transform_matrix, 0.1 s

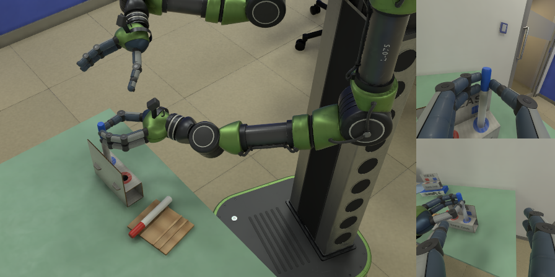R 499 -182 199, 75 55 -35, 60 -80 3, 126, tips 0 -75 145, 12 74 147, -12 74 147. L 547 -31 163, 98 -19 0, -19 -98 0, 11, tips 0 13 145, 12 -14 147, -12 -14 146. Base. Camera 645 835 1047, -25 -63 -73, -93 37 0
right matrix: 0.263 0.602 0.754 0.499 0.239 -0.798 0.554 -0.182 0.935 0.035 -0.354 0.199; gripper: 0.126; thumb: 0.000 -0.075 0.145; index: 0.012 0.074 0.147; middle: -0.012 0.074 0.147
left matrix: 0.000 -0.186 0.982 0.547 -0.004 -0.982 -0.186 -0.031 1.000 -0.004 -0.001 0.163; gripper: 0.011; thumb: 0.000 0.013 0.145; index: 0.012 -0.014 0.147; middle: -0.012 -0.014 0.146
base: 0.000 0.000 0.000

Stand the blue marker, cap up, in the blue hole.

right matrix: 0.263 0.602 0.754 0.499 0.239 -0.798 0.554 -0.182 0.935 0.034 -0.354 0.199; thumb: 0.000 -0.075 0.146; index: 0.012 0.073 0.147
left matrix: 0.000 -0.187 0.982 0.547 -0.005 -0.982 -0.187 -0.031 1.000 -0.005 -0.001 0.158; gripper: 0.000; thumb: 0.000 -0.001 0.140; index: 0.012 -0.001 0.142; middle: -0.012 -0.002 0.141
